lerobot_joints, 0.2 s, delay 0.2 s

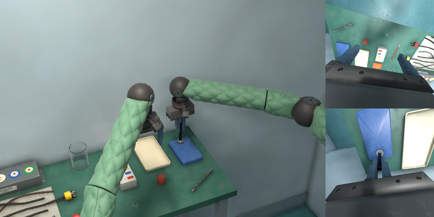R joints 93 1 -87 56 91 -94 52, 933 187 93, 0 0 -100, -7 100 0, 11. L joints 93 65 -65 107 100 -115 44, 683 438 275, 0 0 -100, 0 100 0, 110. Torso joints 542. Camera -558 855 1364, 76 -30 -58, -38 -92 -2
{"right_j1.pos": 93.2, "right_j2.pos": 0.5, "right_j3.pos": -87.0, "right_j4.pos": 56.3, "right_j5.pos": 90.7, "right_j6.pos": -93.6, "right_j7.pos": 51.7, "right_grip.pos": 10, "left_j1.pos": 92.9, "left_j2.pos": 65.3, "left_j3.pos": -65.2, "left_j4.pos": 107.4, "left_j5.pos": 99.6, "left_j6.pos": -115.5, "left_j7.pos": 44.4, "left_grip.pos": 100, "t1.pos": 541.9}

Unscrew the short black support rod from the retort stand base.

{"right_j1.pos": 93.5, "right_j2.pos": 0.5, "right_j3.pos": -87.2, "right_j4.pos": 56.2, "right_j5.pos": 91.0, "right_j6.pos": -93.7, "right_j7.pos": 0.5, "right_grip.pos": 0, "left_j1.pos": 93.1, "left_j2.pos": 65.2, "left_j3.pos": -65.2, "left_j4.pos": 107.3, "left_j5.pos": 99.7, "left_j6.pos": -115.6, "left_j7.pos": 44.5, "left_grip.pos": 100, "t1.pos": 539.8}
